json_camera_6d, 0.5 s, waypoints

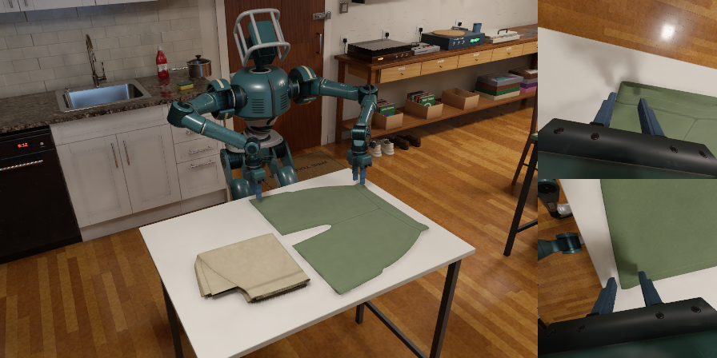R -52 62 1766, 6 91 42, 46 35 -82, 38. L 382 2 1838, 7 91 41, 44 34 -83, 39. Base. Camera 1722, -3 -88 -47
{"right": {"position": [-0.052, 0.062, 1.766], "rotation": [0.887, -0.240, 0.394, 0.457, 0.350, -0.818], "gripper": 0.038}, "left": {"position": [0.382, 0.002, 1.838], "rotation": [0.895, -0.239, 0.376, 0.440, 0.341, -0.831], "gripper": 0.039}, "base": [0.000, 0.000, 0.000]}

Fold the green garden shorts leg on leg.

{"right": {"position": [-0.049, 0.081, 1.775], "rotation": [0.887, -0.242, 0.392, 0.457, 0.347, -0.819], "gripper": 0.038}, "left": {"position": [0.384, 0.021, 1.848], "rotation": [0.895, -0.232, 0.380, 0.441, 0.342, -0.830], "gripper": 0.039}, "base": [0.000, 0.000, 0.000]}
